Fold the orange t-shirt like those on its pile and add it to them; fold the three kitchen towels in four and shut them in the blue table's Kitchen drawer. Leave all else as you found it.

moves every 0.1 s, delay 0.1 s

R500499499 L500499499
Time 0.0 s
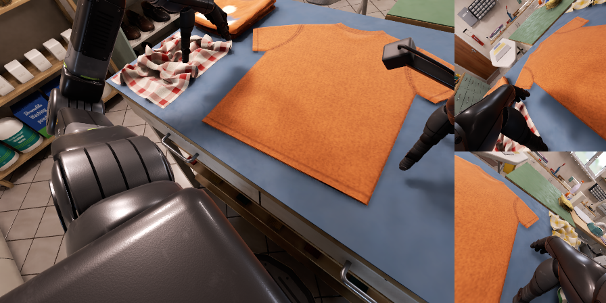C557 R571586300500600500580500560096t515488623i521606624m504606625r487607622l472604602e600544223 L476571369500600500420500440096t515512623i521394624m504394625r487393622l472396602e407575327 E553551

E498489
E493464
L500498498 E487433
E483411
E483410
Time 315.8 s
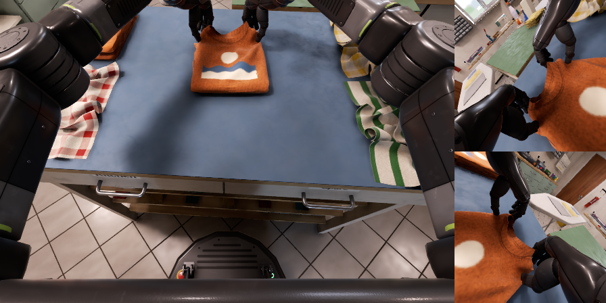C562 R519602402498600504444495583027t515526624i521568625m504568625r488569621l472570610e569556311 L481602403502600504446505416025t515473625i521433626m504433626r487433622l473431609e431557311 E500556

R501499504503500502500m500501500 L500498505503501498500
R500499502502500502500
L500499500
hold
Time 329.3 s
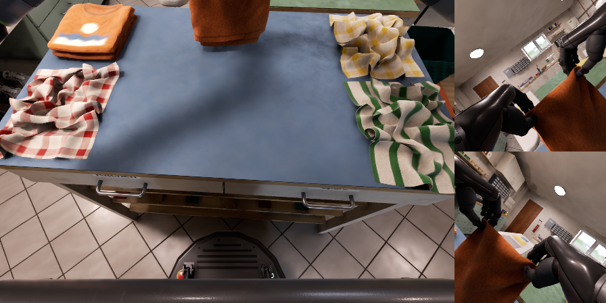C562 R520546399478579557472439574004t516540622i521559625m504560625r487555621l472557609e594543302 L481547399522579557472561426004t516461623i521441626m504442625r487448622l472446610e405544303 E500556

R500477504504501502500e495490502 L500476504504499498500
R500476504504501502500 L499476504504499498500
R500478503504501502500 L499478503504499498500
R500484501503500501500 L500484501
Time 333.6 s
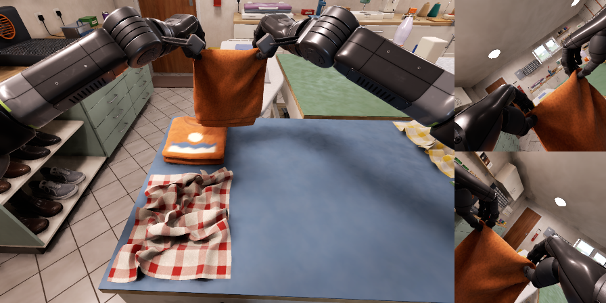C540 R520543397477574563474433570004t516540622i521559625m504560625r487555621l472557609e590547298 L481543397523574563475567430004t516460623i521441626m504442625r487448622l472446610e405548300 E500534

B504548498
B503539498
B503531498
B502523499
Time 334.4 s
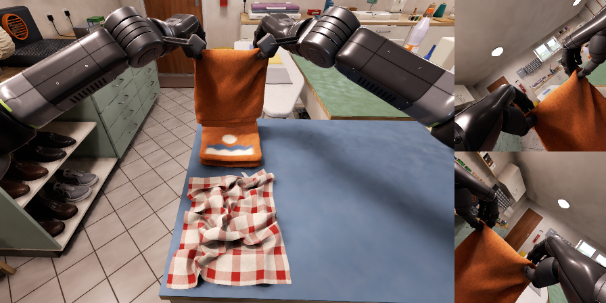C541 R520543397477574563474433570004t516540622i521559625m504560625r487555621l472557609e594547297 L481543397523574563475567430004t516460623i521441626m504442625r487448622l472446610e408548299 E500534

hold
Rm501497499
hold
hold
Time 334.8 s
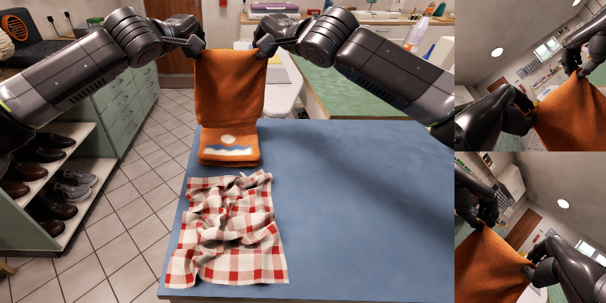C541 R519543397477574563474433570004t516540622i521559625m504560625r487555621l472557609e592547298 L481543397523574563474567430004t517460623i521441626m504442625r487448622l472446610e407548299 E500534

hold
hold
hold
hold
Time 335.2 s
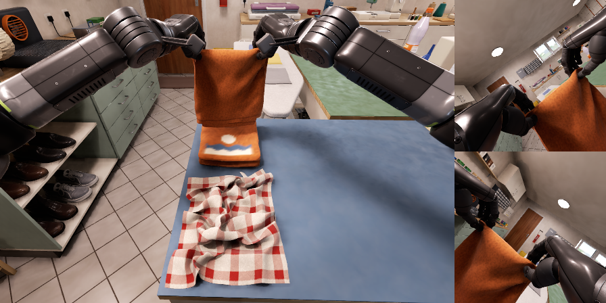C541 R519543397477574563474433570004t516540622i521559625m504560625r487555621l472557609e592547298 L481543397523574563475567430004t517460623i521441626m504442625r487448622l472446610e407548299 E500534

hold
hold
hold
hold
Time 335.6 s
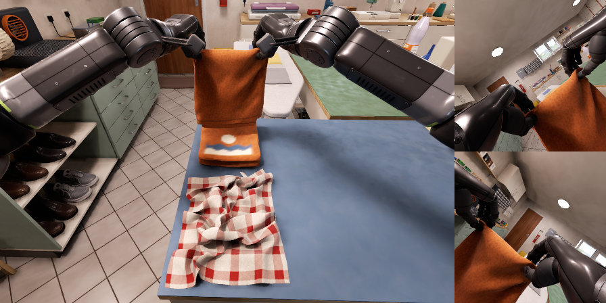C541 R519543397477574563474433570004t516540622i521559625m504560625r487555621l472557609e592547298 L481543397523574563475567430004t517460623i521441626m504442625r487448622l472446610e407548299 E500534

hold
hold
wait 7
R500499514 L499499514
R500499529501500500500 L499500528501500500500
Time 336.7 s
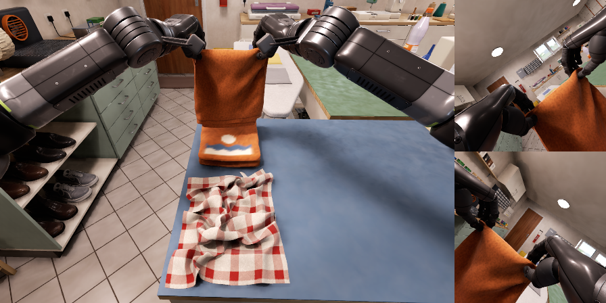C540 R520543398477574563474433570004t516540622i521559625m504559625r487555621l472557609e591547298 L481543398523574563474567430004t517460623i521441626m504442625r487448622l472446610e408548300 E500534

R499500537 L499501537
R499501535502501500500 L499501535502499499500
R500501530502501501500 L499500531
R500501526502501501500 L499500526
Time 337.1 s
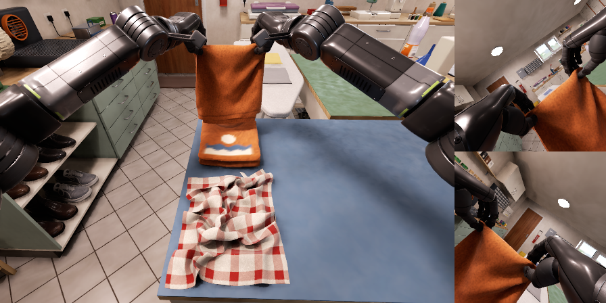C541 R519543412477574564475432569004t516540622i521559625m504559625r487555621l472557609e581546302 L481544412523573564475568431004t516460623i521441626m504442625r487448622l472446610e419548303 E500534

R500501523 L499501523
R500502521502501500500 L499502521502499500500
R500503518 L499503518
R500504515502501500500 L500503515502499499500
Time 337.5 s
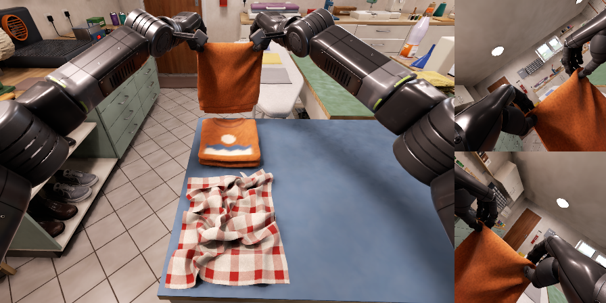C541 R519545421477572565476431568004t516540622i521559625m504559625r487555621l472557609e571546305 L480545421523573565476569432004t516460623i521441626m504442625r487448622l472446610e429547306 E500534

R500503512 L500503511
R500503509 L500503508
R500503505502501501500 L500504504502500500500
R500504501 L499505501
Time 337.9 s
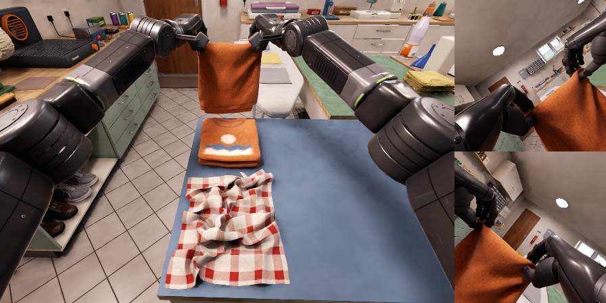C541 R519547426477571566476430567004t516540622i521559625m504559625r487555621l472557609e564546306 L480546426523572566477570432004t516460623i521441626m504442625r487448622l472446610e435547306 E500534

R500506497501500500500 L499506497
R500507494499500499500 L499506494499500500500
R500509490498500499500e512502498 L500508490
R500510486 L500510487498500501500e483504497
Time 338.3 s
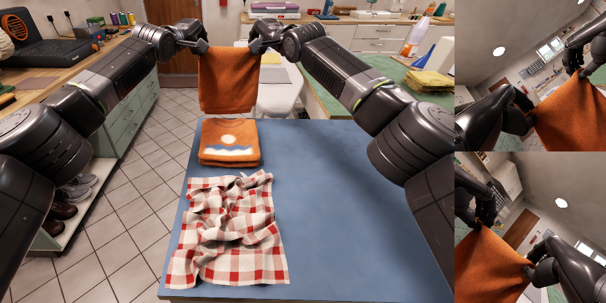C541 R519550425477572566476430568004t516540622i521559625m504559625r487555621l472557609e566548306 L480550425523572566476570432004t516460623i521441626m504442625r487448622l472446610e432549306 E500534

R501512483498499500500 L500512484e479505497
R500513482 L500513482498501501500
R500514482498499499500 L500514482
R499513483498499499500 L500514483498501500500
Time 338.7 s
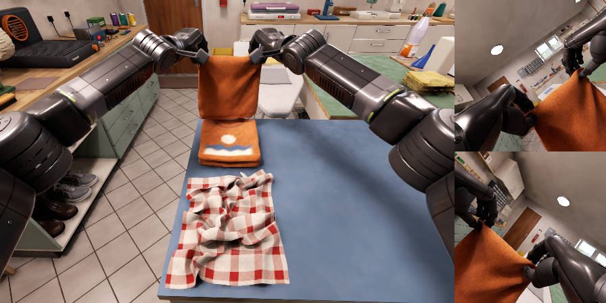C540 R519555419477573564475432569004t516540622i521559625m504559625r487555621l472557609e575551305 L480555419522573564475568431004t517460623i521441626m504442625r487448622l472446610e424552305 E500534

R500513484497499499500 L500513483497501501500
R500513484497499499500 L500513484496501501500
R500513484496499498500 L500512484496501501500
R500514484496499498500 L501513484496500501500
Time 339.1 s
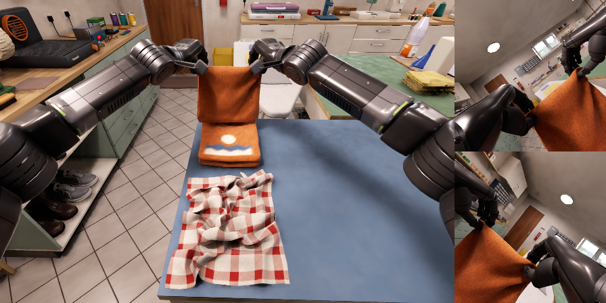C541 R519561414478576561474435571004t516540622i521559625m504559625r487555621l472557609e581553303 L480561413523576561474565428004t517460623i521441626m504442625r487448622l472446610e418555304 E500534

R500514484496500498500 L500514484496500502500
R500514484496500499500 L501514484496501502500
R500513483496499499500i500493498 L500514484496501502500
R500514483496499499500 L500514483496501501500
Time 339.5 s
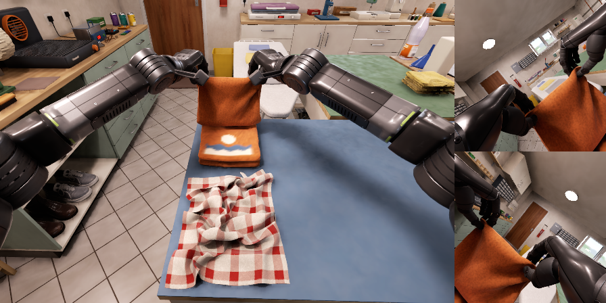C540 R519567408479580557472440575004t516540622i521559625m504559625r487555621l472557609e586556302 L480567408521580556472560425004t517461623i521441626m504442625r487448622l472446610e414558302 E500534

R500515483496499498500t500508497r500499500 L500514483496501501500
R500514484496500498500m500496499e508501496 L500513483496500501500
R500508488l500499500 L500509488
L500504494499500501500
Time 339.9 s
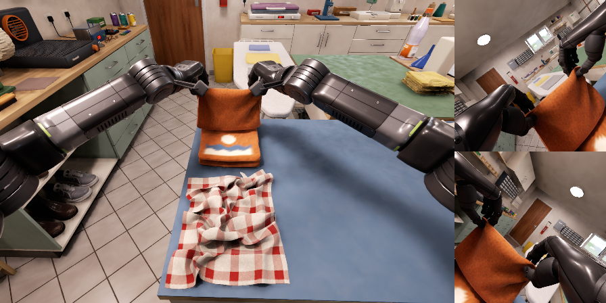C540 R519573402480583553470444577004t517540622i521559625m504559625r487554621l472557609e589557300 L480572402520583553471556423004t517461623i521441626m504442625r487448622l472446610e410560301 E500534

Ri499493498
hold
hold
Rt500509497r500499500
hold
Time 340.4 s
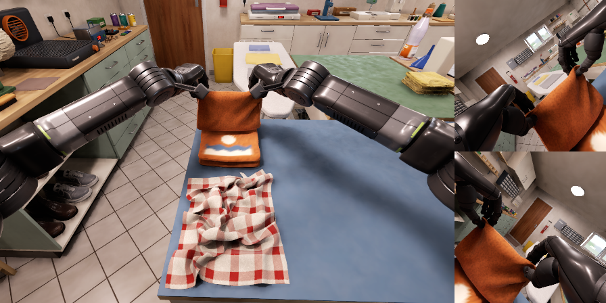C540 R519573402480583553470444577004t516540623i521558625m504558625r487554622l472556609e589557300 L480573402520583552470556423004t517461623i521441626m504442625r487448622l472446610e410560301 E500534

R500503494499499500500 L499502494499500500500
R500510487497499499500i500492498 L499510486497501501500
R500517480496499498500 L500516480496501502500e489503495
R500518478495499498500m500496499l501499500 L500518478495501502500
R500518478495499498500t500510497r500499500 L500517479495501502500
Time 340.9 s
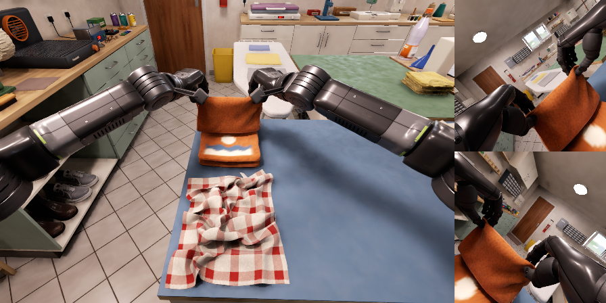C540 R519577397481585549469447579004t516539623i521558626m504558625r487554622l472556609e593559298 L480577397519585549469553421004t517461623i521441626m504442625r487448622l472446610e406561299 E500534

R500516479495499498500 L500517479495501502500
R499517480495499498500t500511496l500499500 L500516480495501502500
R499516481495499498500i499492497m500496498r500499500 L500516481495501502500
R500515482495499498500 L500515483495501502500
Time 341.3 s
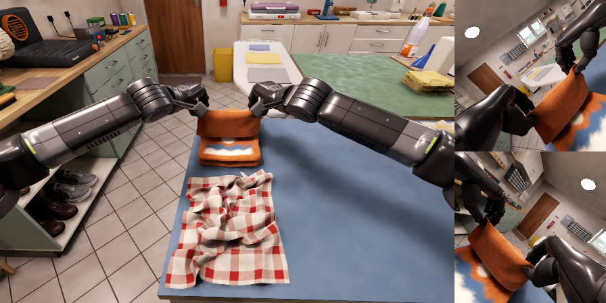C540 R519584389483588543466453582003t516539623i521558626m504558625r487553622l473555609e596561296 L480584389517589543467546418004t517461623i521441626m504442625r487448622l472446610e403563297 E500534

R500514483495499498500t500511496 L500514483495501502500
R500513485495499498500i500492497 L500512484495501502500
R500513486495500498500e502498499 L500513486495501502500
R500512487495500498500 L500512487496501502500
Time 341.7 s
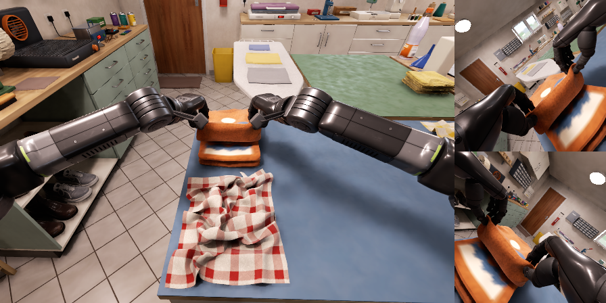C540 R519590383485591537464460584003t516539623i521558625m504558625r487552622l473554609e598562295 L480590383515592537464540416004t517461623i521441625m504442625r487448622l472446610e401564296 E500534

R500511487496499498500 L500512487496501502500
R500510488497498499500 L500511487497501501500
R500510488497499499500 L501510488497501501500
R500509489497499499500 L500509489497501501500e498499499
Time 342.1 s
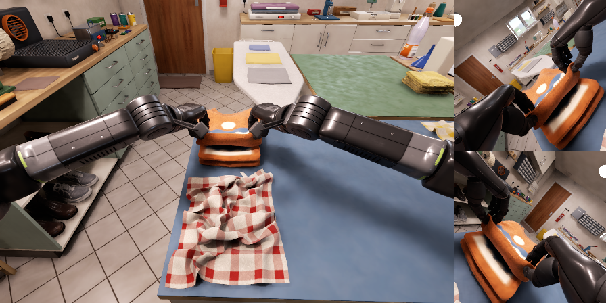C540 R519595378486594532463465586003t516539623i521557625m504557625r487552622l473554609e599562294 L480595378514594532463535414004t517461623i521441625m504442625r487448622l472446610e400566295 E500534

R500509490497499498500 L500509490497501501500
R500509490497499498500 L499508491497501501500
R500509491497499499500 L500508491497501501500
R500508492497499499500 L500507492497501502500
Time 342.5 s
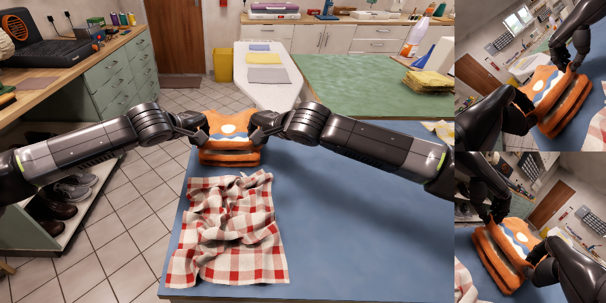C541 R519599374488595528461469587003t517539623i521557625m504557625r487552622l473554609e600563294 L480599374513595528461531413004t517461623i521441625m504442625r487448622l472446610e399566294 E500534

R501507493497499499500 L501507493497501502500
R500505494498499499500 L501505494
hold
hold
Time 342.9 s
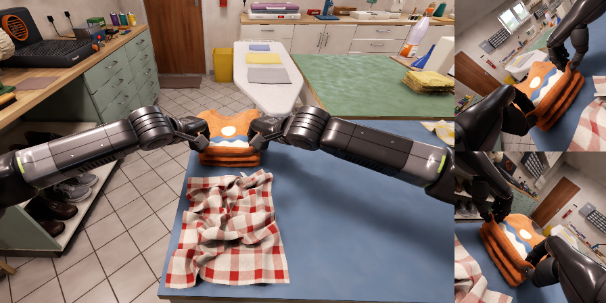C540 R519602372488596525460472587004t517539623i521558625m504557625r487552622l473554609e600563293 L481602372512596525460528413004t517461623i521442625m504443625r487448622l472446610e399566294 E500534

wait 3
R500499498t500511496 Lt500490496
Rt500510497i500493498m500497499 L501499498499500500500t500491497i500508498
R500499497499500499500t499506498i500495498m500498499r500502500l500501501 Lt499494498i500506498m500502499r500499500l500499500
R500499497t499500500i500499499m500501500r500506500l500506501 L502499498t499501500i500501499m500499500r500494500l500495500
R499499496t498494501i500503500m500504501r500508500l500507500 L501499498t498506501i500497500m500496501r501493499l501494500
